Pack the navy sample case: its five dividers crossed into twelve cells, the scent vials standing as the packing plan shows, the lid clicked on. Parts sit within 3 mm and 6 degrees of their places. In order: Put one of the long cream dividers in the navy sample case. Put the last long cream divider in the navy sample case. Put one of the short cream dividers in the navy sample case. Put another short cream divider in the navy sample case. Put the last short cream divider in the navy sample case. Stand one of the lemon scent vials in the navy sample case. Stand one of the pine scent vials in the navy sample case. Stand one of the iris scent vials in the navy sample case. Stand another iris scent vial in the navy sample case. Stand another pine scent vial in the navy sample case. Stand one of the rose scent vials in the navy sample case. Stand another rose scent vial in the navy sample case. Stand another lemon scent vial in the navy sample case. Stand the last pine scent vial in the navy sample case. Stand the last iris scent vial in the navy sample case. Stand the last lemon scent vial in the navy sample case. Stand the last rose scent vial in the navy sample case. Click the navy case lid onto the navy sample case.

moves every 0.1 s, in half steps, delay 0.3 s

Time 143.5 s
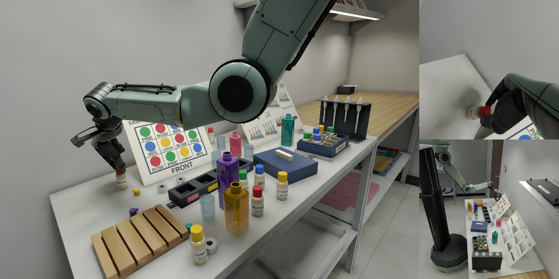C519 R421573411519596520426500567008t520535648i522573650m508552587r487548577e513512346

R503458497t501512497m500500496r500500497
R519446488500506500500i502488496m500500496r500501497
R542440479500510500500
R567444478498516499500t502512497m500500496r500501497
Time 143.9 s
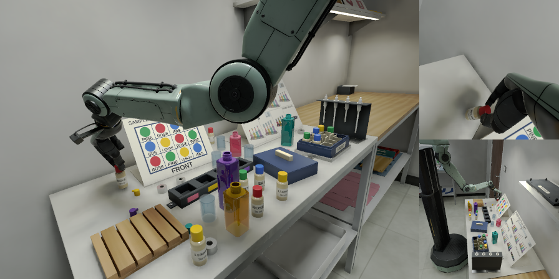C519 R421567410519596520427500568007t519536649i521574650m508552582r487548572e514512346

R587452483498520499500
R599466496499520498500i501488496m500501497r500501498
R605478509499522498500
R606484519499522496500m500502499r500502499
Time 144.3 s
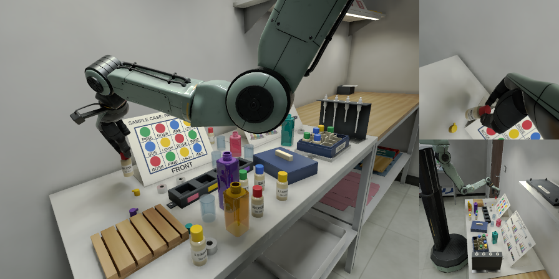C519 R437556406520596517435500576008t520536649i522573650m508552577r487550569e523517342

R605486523499522496500
R605488525499522498500
R605490525499522498500
R605490525499520496500
